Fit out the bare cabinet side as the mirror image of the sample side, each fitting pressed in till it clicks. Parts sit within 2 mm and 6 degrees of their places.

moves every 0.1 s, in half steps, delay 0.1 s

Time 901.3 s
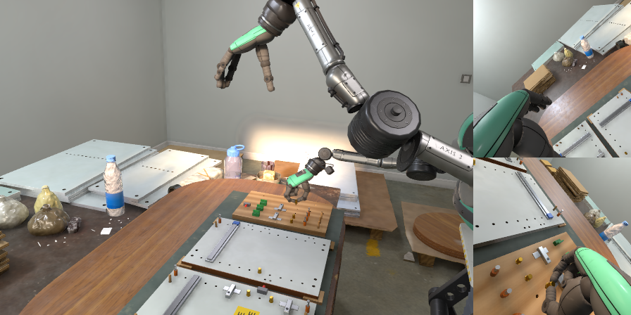C519 R559654560498600500400498490000t518535606i519556608m506544568r490541560l479541554e663606538 L507529463500600501590500455096t515512623i521394624m504394625r487393622l472396602e563538400

R448474404502522504500
R446490400500522504500t500502499i501497498
R446502400500522504500t500503499i501496498
R448516402500522504500m500500499
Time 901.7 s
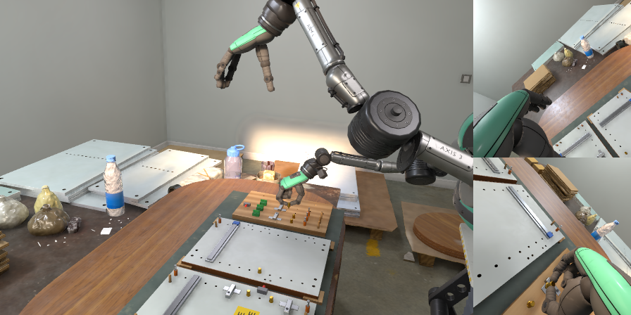C519 R549651541495600501400495506000t518535606i519556608m506544568r490541560l479541554e658610533 L507529463500600501590500456096t515512623i521394624m504394625r487393622l472396602e563538400

R453528409502522504500i500497499e464526460
R465544430502518504500t500502499m500500501
R480554458500512504500m500500501
R492552481500506502500
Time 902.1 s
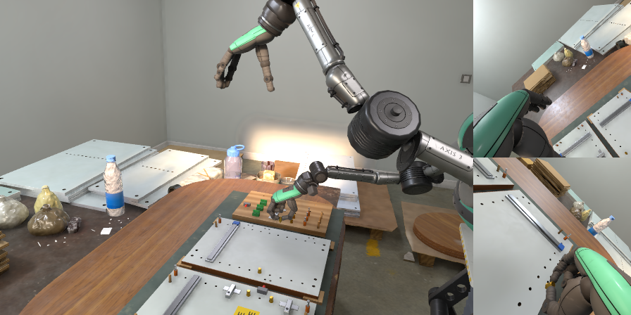C519 R541658527493600502402493517000t518535606i519556608m506544567r490541560l479541554e653614528 L507530463500600501590500455096t515512623i521394624m504394625r487393622l472396602e563538400

R498536496
R500518500
hold
R502500500
